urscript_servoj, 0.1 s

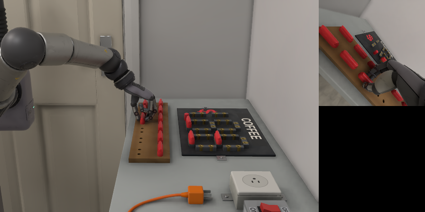R joints 142 41 49 120 -96 -59 79, 483 -84 14, 0 0 -100, 100 -4 0, 11, tips 12 25 105, 20 49 106, 5 49 106, -8 34 55. Torso joints 601. Base. Camera 490 -1173 426, 3 94 -33, 100 -4 0
servoj([2.4763, 0.7116, 0.8577, 2.0982, -1.6749, -1.0307, 1.3796])
rq_move(220)
set_thumb([0.012, 0.025, 0.105])
set_index([0.020, 0.049, 0.106])
set_middle([0.005, 0.049, 0.106])
set_ring([-0.008, 0.034, 0.055])
set_torso([0.601])
set_base([0.000, 0.000, 0.0000])

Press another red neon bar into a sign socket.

servoj([2.4754, 0.7116, 0.8569, 2.0993, -1.6761, -1.0304, 1.3809])
rq_move(255)
set_thumb([0.014, 0.044, 0.098])
set_index([0.018, 0.041, 0.102])
set_middle([0.005, 0.043, 0.102])
set_ring([-0.008, 0.034, 0.052])
